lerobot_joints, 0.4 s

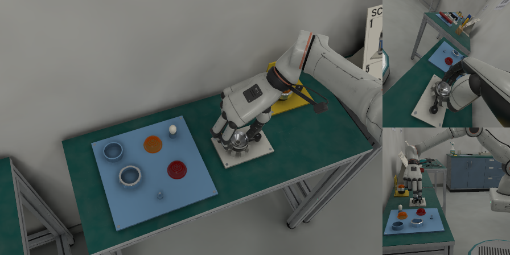R joints -9 43 74 12 89 -142, 644 221 46, 0 1 -100, -34 94 1, 44, tips 21 33 176, 34 100 178, 9 98 177, -15 61 79, -31 59 72. Torso joints 396. Camera 147 393 880, 53 -4 -84, -2 -100 4
{"j1.pos": -8.7, "j2.pos": 43.3, "j3.pos": 73.7, "j4.pos": 12.2, "j5.pos": 89.3, "j6.pos": -142.2, "grip.pos": 33, "thumb_x.pos": 21.2, "thumb_y.pos": 33.5, "thumb_z.pos": 176.3, "index_x.pos": 34.1, "index_y.pos": 100.3, "index_z.pos": 177.9, "middle_x.pos": 8.6, "middle_y.pos": 98.2, "middle_z.pos": 176.8, "ring_x.pos": -14.6, "ring_y.pos": 60.9, "ring_z.pos": 79.3, "little_x.pos": -31.4, "little_y.pos": 59.3, "little_z.pos": 71.9, "t1.pos": 396.1}

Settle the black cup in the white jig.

{"j1.pos": -8.7, "j2.pos": 43.6, "j3.pos": 73.9, "j4.pos": 12.5, "j5.pos": 88.7, "j6.pos": -142.2, "grip.pos": 33, "thumb_x.pos": 21.1, "thumb_y.pos": 32.3, "thumb_z.pos": 176.4, "index_x.pos": 34.2, "index_y.pos": 101.1, "index_z.pos": 177.9, "middle_x.pos": 8.6, "middle_y.pos": 98.9, "middle_z.pos": 176.6, "ring_x.pos": -15.0, "ring_y.pos": 61.3, "ring_z.pos": 78.8, "little_x.pos": -30.2, "little_y.pos": 59.2, "little_z.pos": 72.3, "t1.pos": 396.0}
